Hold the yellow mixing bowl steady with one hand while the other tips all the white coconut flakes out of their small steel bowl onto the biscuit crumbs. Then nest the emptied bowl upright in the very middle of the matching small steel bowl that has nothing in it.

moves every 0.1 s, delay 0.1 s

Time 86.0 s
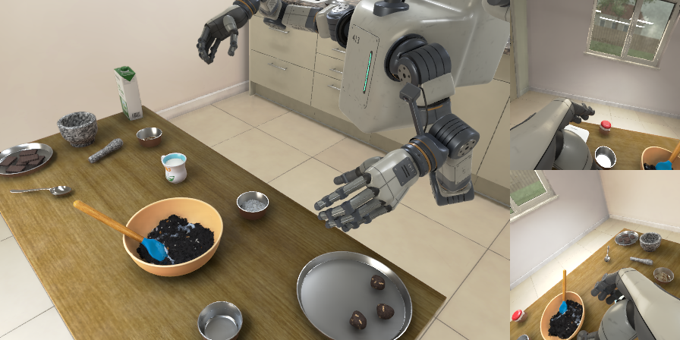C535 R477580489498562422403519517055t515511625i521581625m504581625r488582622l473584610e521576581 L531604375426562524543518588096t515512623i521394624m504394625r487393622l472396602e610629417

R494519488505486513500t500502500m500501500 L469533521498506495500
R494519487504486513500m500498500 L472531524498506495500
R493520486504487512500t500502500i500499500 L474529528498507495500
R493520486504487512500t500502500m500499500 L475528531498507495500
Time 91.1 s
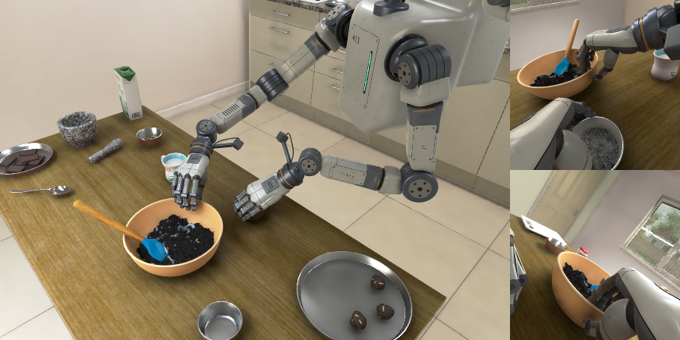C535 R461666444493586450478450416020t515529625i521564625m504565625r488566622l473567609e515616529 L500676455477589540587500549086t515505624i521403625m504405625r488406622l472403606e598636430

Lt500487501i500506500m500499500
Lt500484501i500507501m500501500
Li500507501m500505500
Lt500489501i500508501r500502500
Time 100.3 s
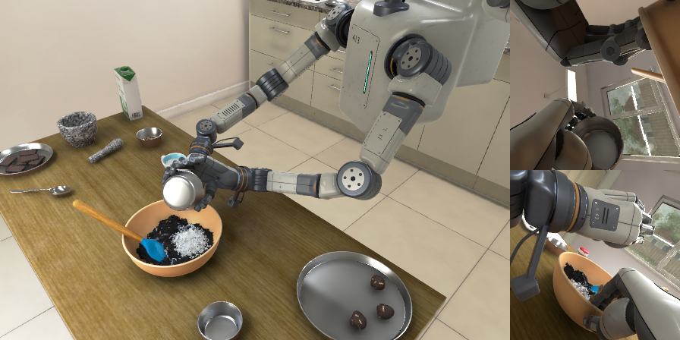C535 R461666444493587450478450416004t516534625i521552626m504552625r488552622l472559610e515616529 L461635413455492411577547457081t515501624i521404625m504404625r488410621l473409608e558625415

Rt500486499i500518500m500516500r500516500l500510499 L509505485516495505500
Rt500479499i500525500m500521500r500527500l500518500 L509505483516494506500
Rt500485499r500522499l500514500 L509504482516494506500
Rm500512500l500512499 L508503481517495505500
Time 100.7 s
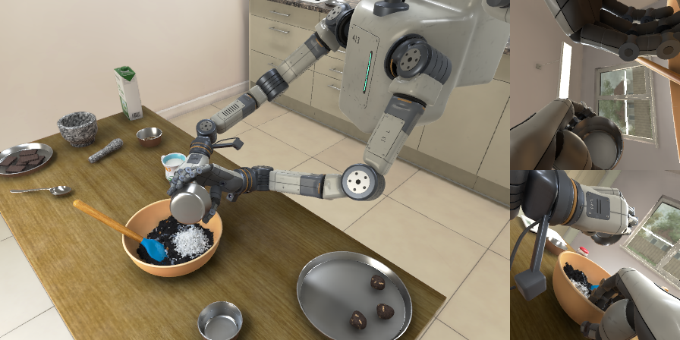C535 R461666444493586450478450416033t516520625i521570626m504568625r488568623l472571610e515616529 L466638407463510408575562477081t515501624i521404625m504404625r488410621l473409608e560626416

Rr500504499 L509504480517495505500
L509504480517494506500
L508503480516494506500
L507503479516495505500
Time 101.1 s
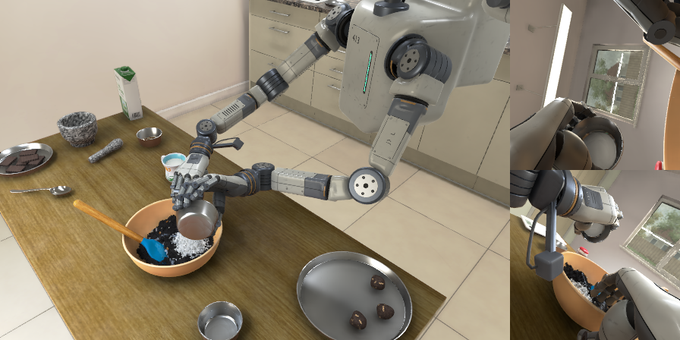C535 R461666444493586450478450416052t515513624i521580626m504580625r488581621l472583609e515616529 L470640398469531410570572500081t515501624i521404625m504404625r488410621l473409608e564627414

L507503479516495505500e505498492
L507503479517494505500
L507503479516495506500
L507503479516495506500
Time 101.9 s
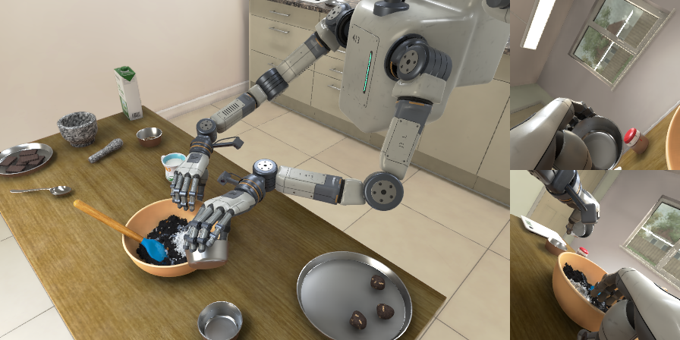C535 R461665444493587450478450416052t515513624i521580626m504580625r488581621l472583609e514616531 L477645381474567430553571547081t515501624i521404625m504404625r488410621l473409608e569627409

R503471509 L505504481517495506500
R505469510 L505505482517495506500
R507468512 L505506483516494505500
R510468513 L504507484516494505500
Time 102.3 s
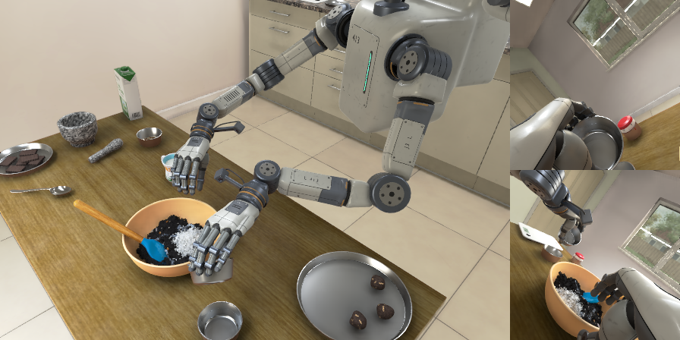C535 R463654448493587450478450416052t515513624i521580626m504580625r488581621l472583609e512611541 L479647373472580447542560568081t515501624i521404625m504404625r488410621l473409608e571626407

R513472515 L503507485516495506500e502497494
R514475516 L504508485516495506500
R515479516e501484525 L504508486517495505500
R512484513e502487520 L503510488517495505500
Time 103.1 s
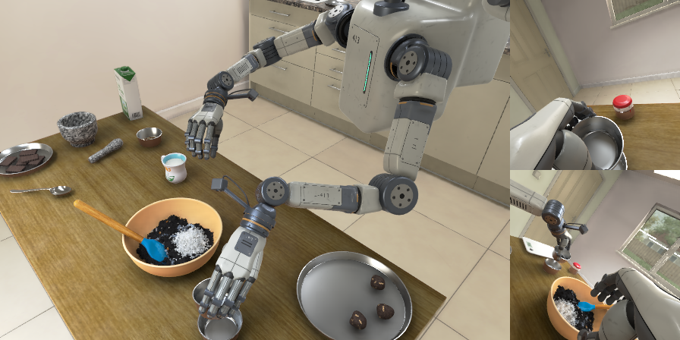C535 R472636459493586450478450416052t515513624i521580626m504580625r488581621l472583609e513600561 L482656363462591485520524595081t515501624i521404625m504404625r488410621l473409608e572625405

L501511496514495504500
L501510498512496504500
L501507499508498503500
L501504499504499501500
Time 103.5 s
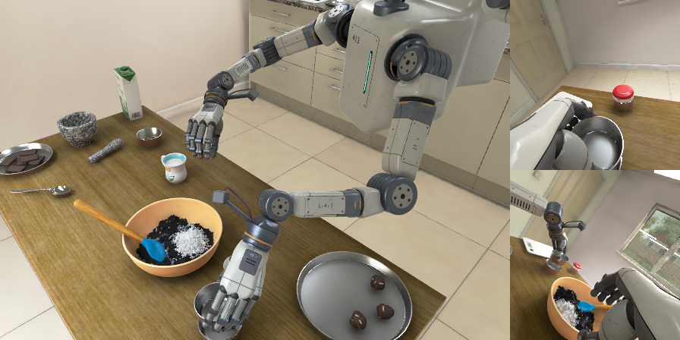C535 R472636459493586450478450416052t515513624i521580626m504580625r488581621l472583609e513601561 L482661362455590502512504599081t515501624i521404625m504404625r488410621l473409608e572625405

hold
hold
hold
hold
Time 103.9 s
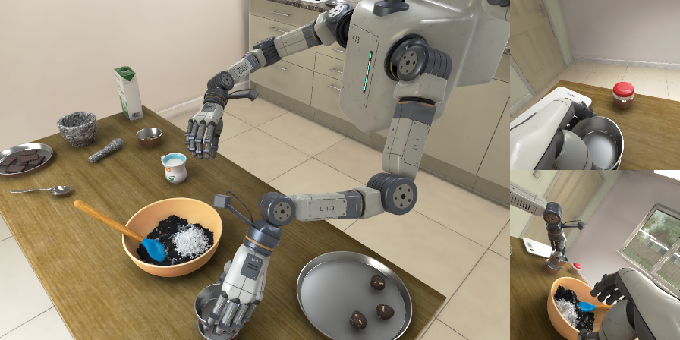C535 R472636459493586450478450416052t515513624i521580626m504580625r488581621l472583609e512601561 L482662362455589505511500599081t515501624i521404625m504404625r488410621l473409608e572625405

hold
hold
hold
hold
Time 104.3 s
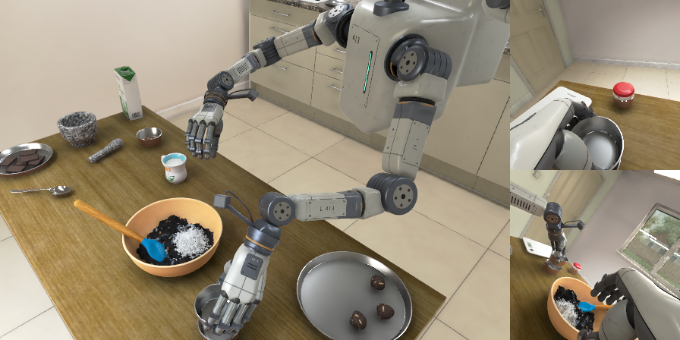C535 R472636459493586450478450416052t515513624i521580626m504580625r488581621l472583609e512601561 L482662362455589505511500599081t515501624i521404625m504404625r488410621l473409608e572625405

hold
hold
hold
hold
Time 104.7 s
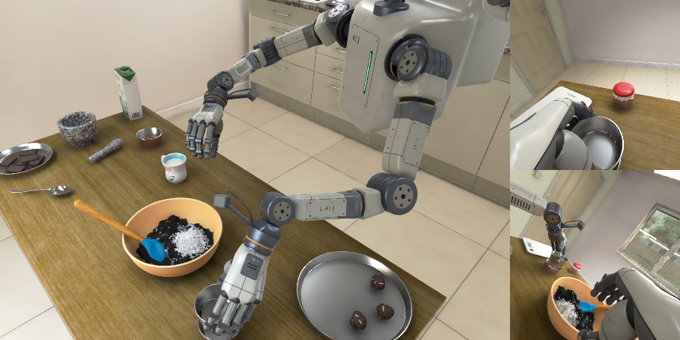C535 R472636459493586450478450416052t515513624i521580626m504580625r488581621l472583609e512601561 L482662362455589505511500599081t515501624i521404625m504404625r488410621l473409608e572625405

hold
hold
hold
hold
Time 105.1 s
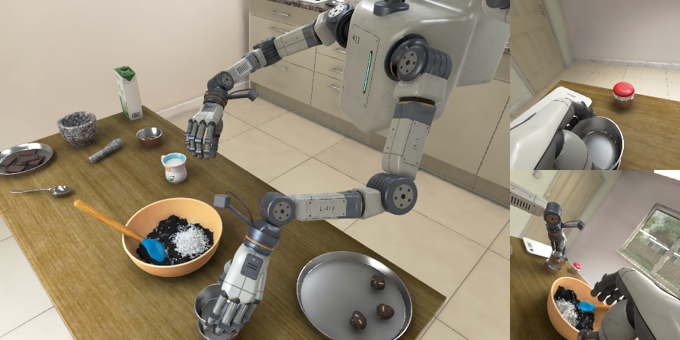C535 R472636459493586450478450416052t515513624i521580626m504580625r488581621l472583609e512601561 L482662362455589505511500599081t515501624i521404625m504404625r488410621l473409608e572625405

hold
hold
hold
hold
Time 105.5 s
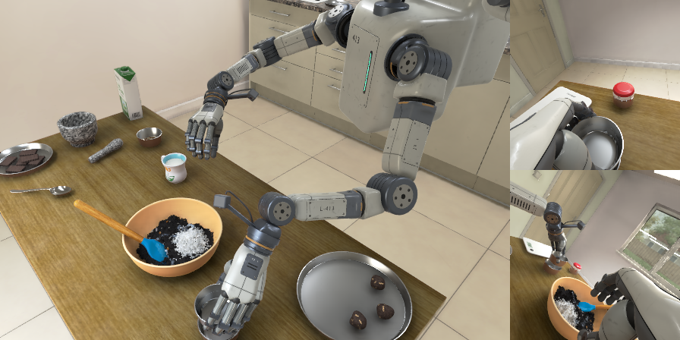C535 R472636459493586450478450416052t515513624i521580626m504580625r488581621l472583609e512601561 L482662362455589505511500599081t515501624i521404625m504404625r488410621l473409608e572625405

hold
hold
hold
hold
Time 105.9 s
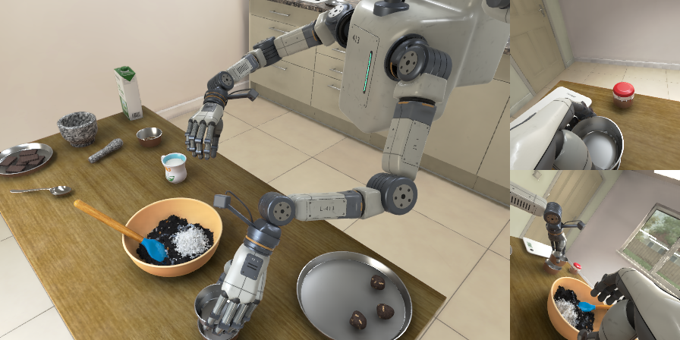C535 R472636459493586450478450416052t515513624i521580626m504580625r488581621l472583609e512601561 L482662362455589505511500599081t515501624i521404625m504404625r488410621l473409608e572625405

hold
hold
hold
hold
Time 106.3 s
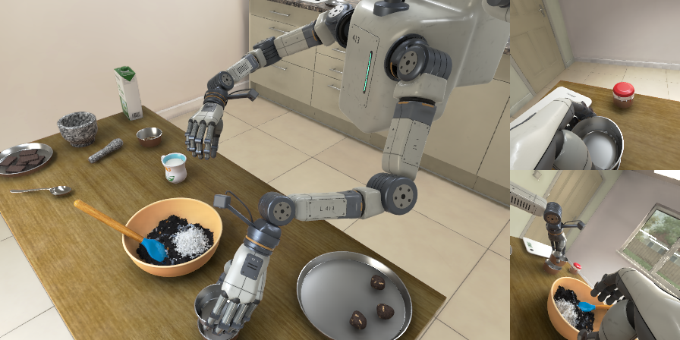C535 R472636459493586450478450416052t515513624i521580626m504580625r488581621l472583609e512601561 L482662362455589505511500599081t515501624i521404625m504404625r488410621l473409608e572625405

hold
hold
hold
hold
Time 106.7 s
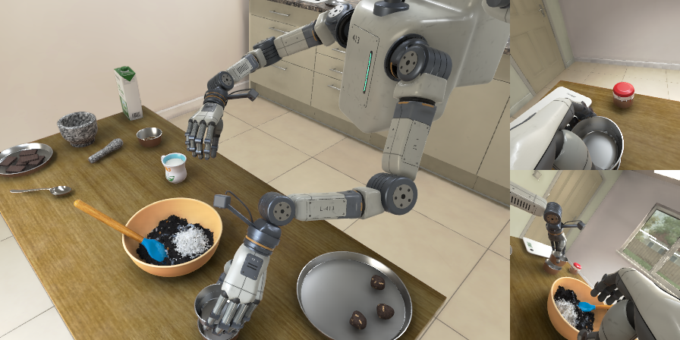C535 R472636459493586450478450416052t515513624i521580626m504580625r488581621l472583609e512601561 L482662362455589505511500599081t515501624i521404625m504404625r488410621l473409608e572625405

hold
hold
hold
hold
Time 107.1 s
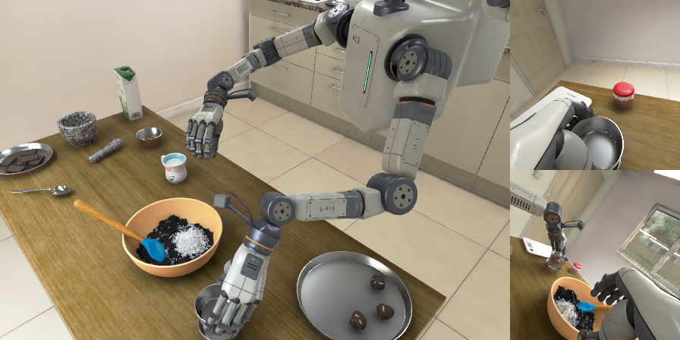C535 R472636459493586450478450416052t515513624i521580626m504580625r488581621l472583609e512601561 L482662362455589505511500599081t515501624i521404625m504404625r488410621l473409608e572625405

hold
hold
hold
hold
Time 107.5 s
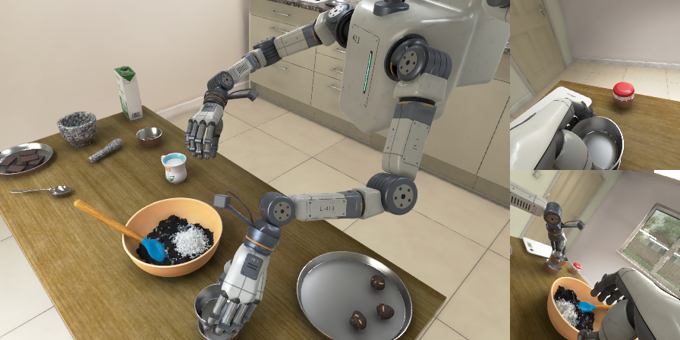C535 R472636459493586450478450416052t515513624i521580626m504580625r488581621l472583609e512601561 L482662362455589505511500599081t515501624i521404625m504404625r488410621l473409608e572625405

hold
hold
hold
hold
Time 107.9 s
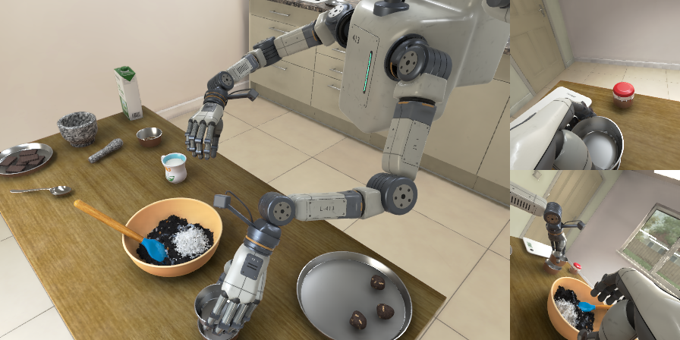C535 R472636459493586450478450416052t515513624i521580626m504580625r488581621l472583609e512601561 L482662362455589505511500599081t515501624i521404625m504404625r488410621l473409608e572625405

hold
hold
hold
hold
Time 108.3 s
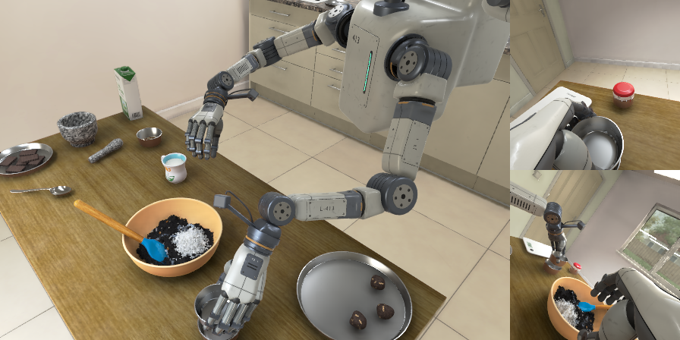C535 R472636459493586450478450416052t515513624i521580626m504580625r488581621l472583609e512601561 L482662362455589505511500599081t515501624i521404625m504404625r488410621l473409608e572625405

hold
hold
hold
hold
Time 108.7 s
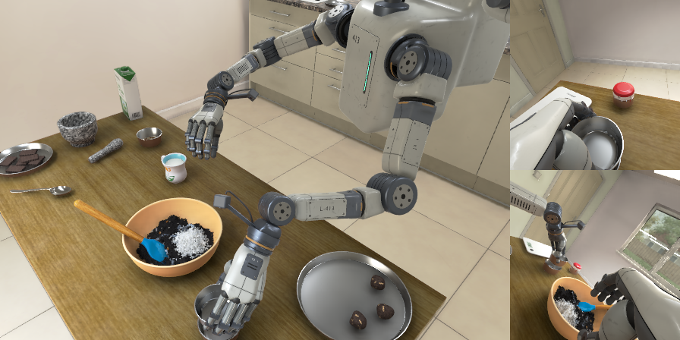C535 R472636459493586450478450416052t515513624i521580626m504580625r488581621l472583609e512601561 L482662362455589505511500599081t515501624i521404625m504404625r488410621l473409608e572625405

hold
hold
hold
hold
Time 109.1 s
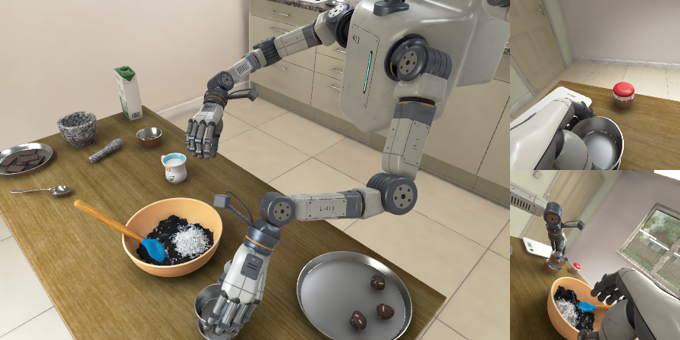C535 R472636459493586450478450416052t515513624i521580626m504580625r488581621l472583609e512601561 L482662362455589505511500599081t515501624i521404625m504404625r488410621l473409608e572625405

hold
hold
hold
hold
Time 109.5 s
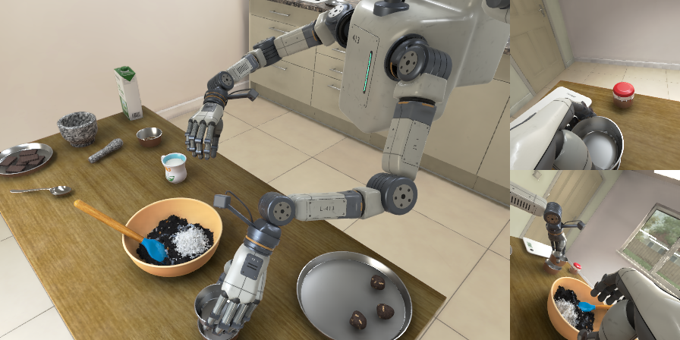C535 R472636459493586450478450416052t515513624i521580626m504580625r488581621l472583609e512601561 L482662362455589505511500599081t515501624i521404625m504404625r488410621l473409608e572625405

hold
hold
hold
hold
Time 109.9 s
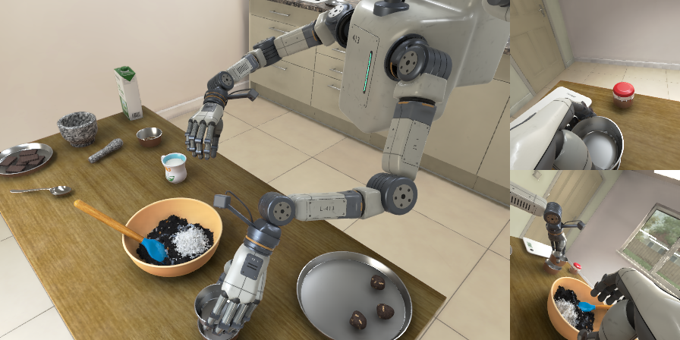C535 R472636459493586450478450416052t515513624i521580626m504580625r488581621l472583609e512601561 L482662362455589505511500599081t515501624i521404625m504404625r488410621l473409608e572625405

hold
hold
hold
L501503499
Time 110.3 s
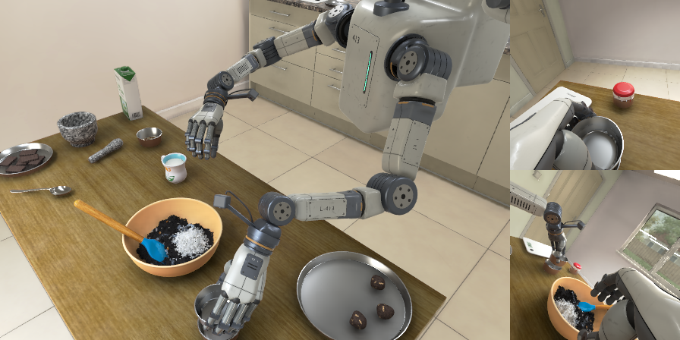C535 R472636459493586450478450416052t515513624i521580626m504580625r488581621l472583609e512601561 L482662362455589505511500599081t515501624i521404625m504404625r488410621l473409608e572625405

L501505498498500500500
L501508498
L501510500499500499500
L500510500499500499500
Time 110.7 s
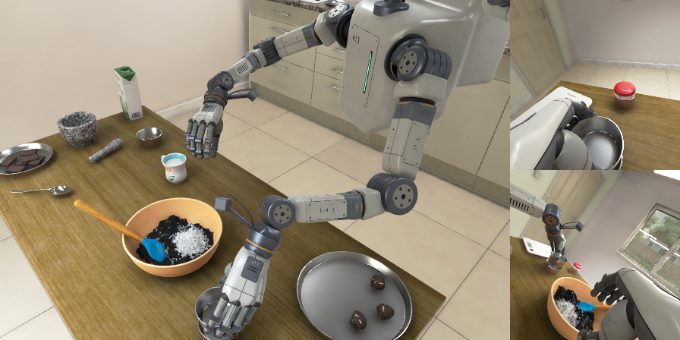C535 R472636459493586450478450416052t515513624i521580626m504580625r488581621l472583609e512601561 L483664361455589503511502599081t515501624i521404625m504404625r488410621l473409608e572626406

L500510500
L500508500499500500500
L500508500499500500500
L500506500
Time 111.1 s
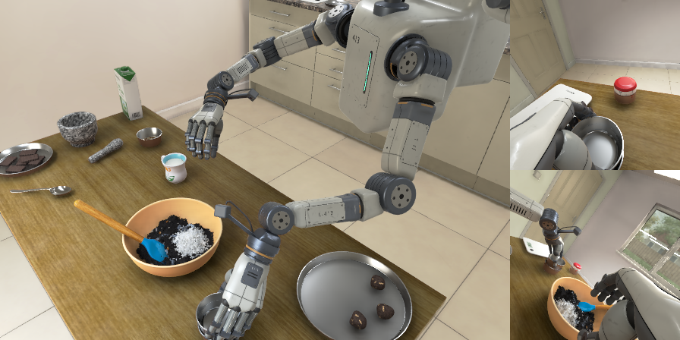C535 R472636459493587450478450416052t515513624i521580626m504580625r488581621l472583609e512601561 L483668361456590502511503599081t515501624i521404625m504404625r488410621l473409608e572626407

L500504500
hold
hold
hold
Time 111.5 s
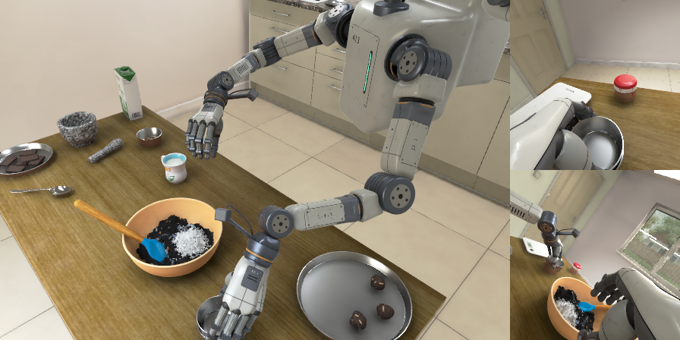C535 R472636459493586450478450416052t515513624i521580626m504580625r488581621l472583609e512601561 L483670361455589501511504599081t515501624i521404625m504404625r488410621l473409608e572626407

hold
hold
hold
hold
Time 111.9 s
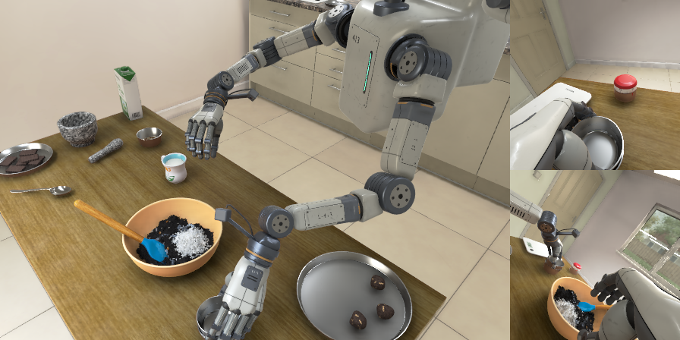C535 R472636459493586450478450416052t515513624i521580626m504580625r488581621l472583609e512601561 L483670361455590501511504599081t515501624i521404625m504404625r488410621l473409608e572626407

hold
hold
hold
hold
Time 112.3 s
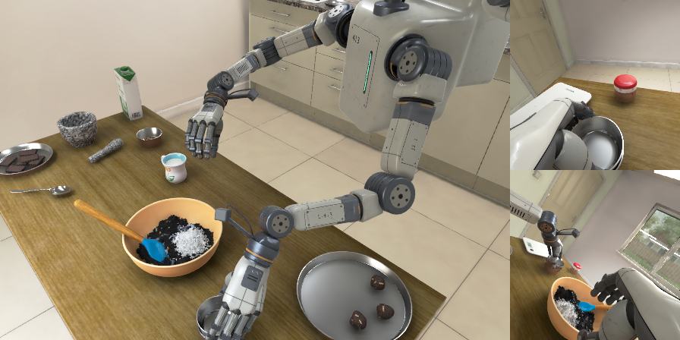C535 R472636459493586450478450416052t515513624i521580626m504580625r488581621l472583609e512601561 L483670361455590501511504599081t515501624i521404625m504404625r488410621l473409608e572626407

hold
hold
Lt500493501i500504501m500502500r500501500
Lt500499500i500501500m500501500r500500501
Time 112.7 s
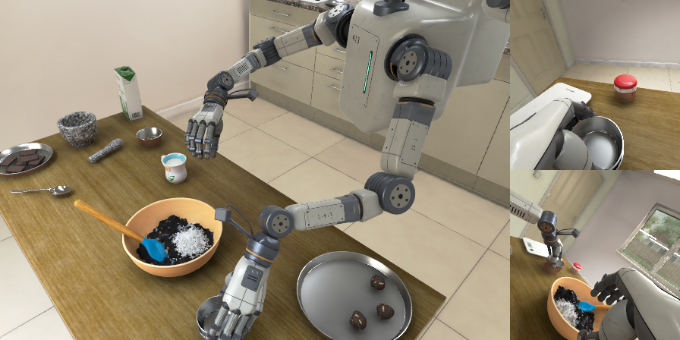C535 R472636459493586450478450416052t515513624i521580626m504580625r488581621l472583609e512601561 L483670361455590501511504599081t515501624i521404625m504404625r488410621l473409608e572626407

Lt500502500i500498500m500498500r500498500l500498500
Lt500504500i500496500m500496500r500496500
Lt500510499i500493500m500489500r500484499l500489495
Lt500509498i500494499m500491500r500486500
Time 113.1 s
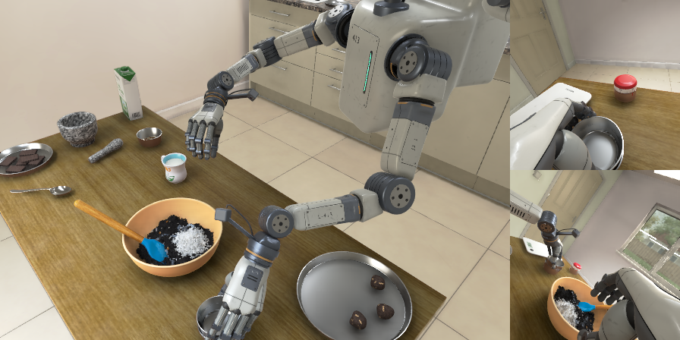C535 R472636459493586450478450416052t515513624i521580626m504580625r488581621l472583609e512601561 L483670361455590501511504599087t515504624i521401625m504402625r488407622l473407608e572626407

Lt500505499i500495499m500495500l499491495
Ll499495497
Li500497499
Ll500499500
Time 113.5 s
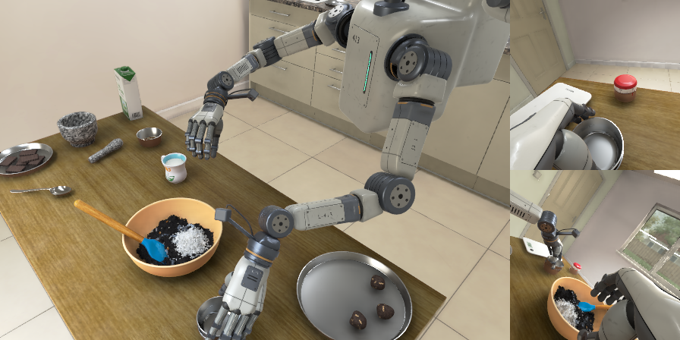C535 R472636459493586450478450416052t515513624i521580626m504580625r488581621l472583609e512601561 L483670361455590501511504599096t515512623i521395624m504393625r487393622l472396602e572626407

Ll500501501
Ll500501501
hold
hold
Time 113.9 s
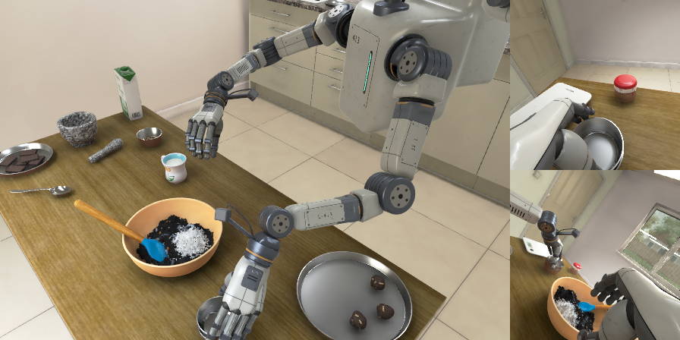C535 R472636459493586450478450416052t515513624i521580626m504580625r488581621l472583609e512601561 L483670361455590501511504599096t515512623i521394624m504393625r487393622l472396602e572626407

hold
hold
L500495500
L500486501
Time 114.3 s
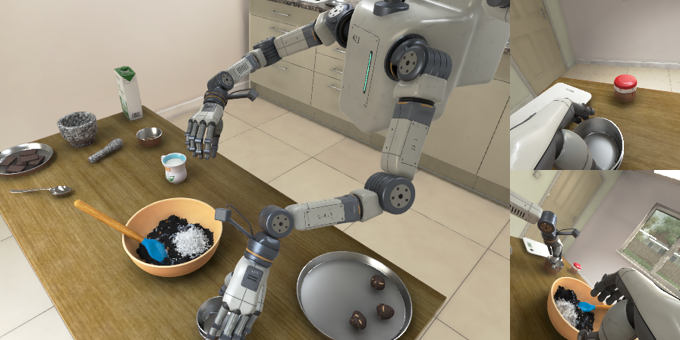C535 R472636459493586450478450416052t515513624i521580626m504580625r488581621l472583609e512601561 L483670361455590501511504599096t515512623i521394624m504393625r487393622l472396602e572626407

L501476501
L503468501e504495491
L508465503e507495489
L514464506
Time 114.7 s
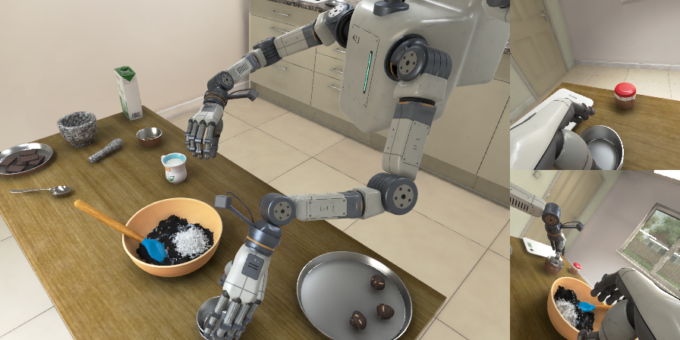C535 R472636459493586450478450416052t515513624i521580626m504580625r488581621l472583609e512601561 L483660361455589501510504599096t515512623i521394624m504393625r487393622l472396602e573625405

L520469508
L523474510
L522482510
L518488508
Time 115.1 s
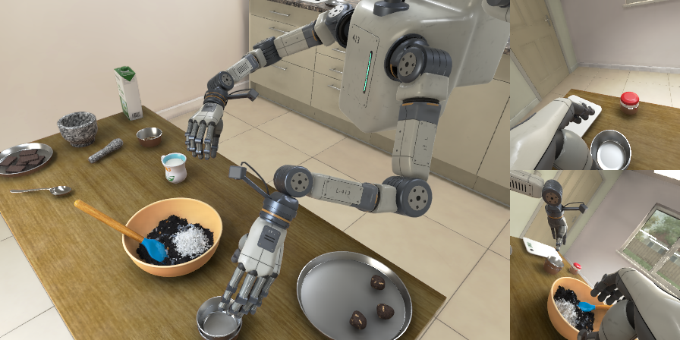C535 R472636459494586450478450416052t515513624i521580626m504580625r488581621l472583609e512601561 L492645366455589501511504599096t515512623i521394624m504393625r487393622l472396602e581625402

L513493505
hold
hold
hold
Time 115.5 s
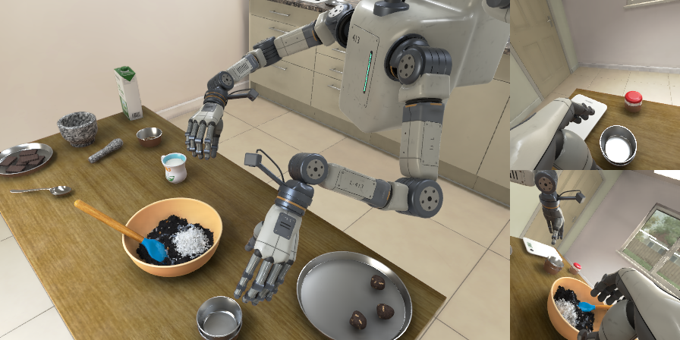C535 R472636459493586450478450416052t515513624i521580626m504580625r488581621l472583609e512601561 L497643367455589501511504599096t515512623i521394624m504393625r487393622l472396602e584625402

hold
hold
hold
hold
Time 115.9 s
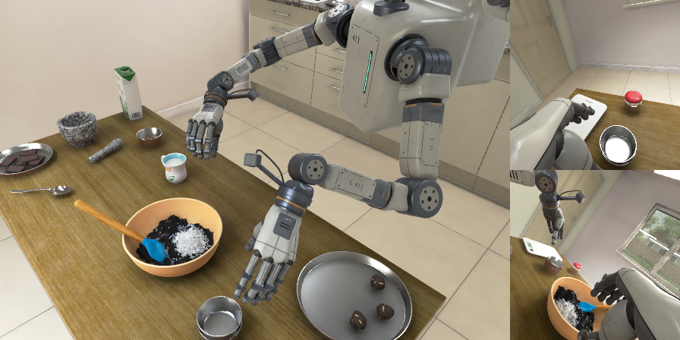C535 R472636459493586450478450416052t515513624i521580626m504580625r488581621l472583609e512601561 L496643367455589501511504599096t515512623i521394624m504393625r487393622l472396602e584625402

hold
hold
hold
hold
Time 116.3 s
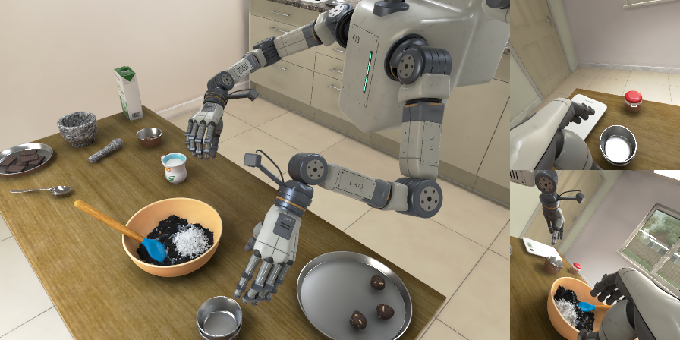C535 R472636459493586450478450416052t515513624i521580626m504580625r488581621l472583609e512601561 L496643367455589501511504599096t515512623i521394624m504393625r487393622l472396602e584625402

hold
hold
hold
hold
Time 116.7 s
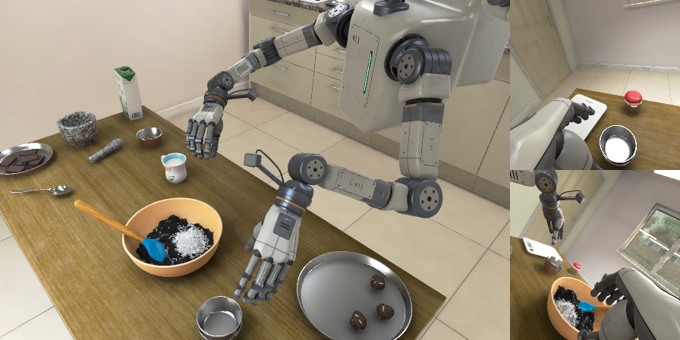C535 R472636459493586450478450416052t515513624i521580626m504580625r488581621l472583609e512601561 L496643367455589501511504599096t515512623i521394624m504393625r487393622l472396602e584625402

hold
hold
hold
hold
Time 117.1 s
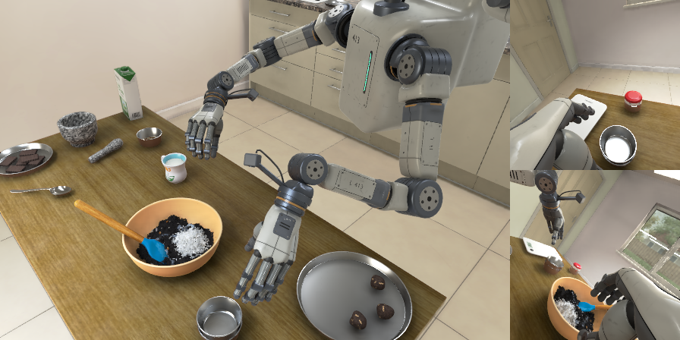C535 R472636459493586450478450416052t515513624i521580626m504580625r488581621l472583609e512601561 L496643367455589501511504599096t515512623i521394624m504393625r487393622l472396602e584625402

done
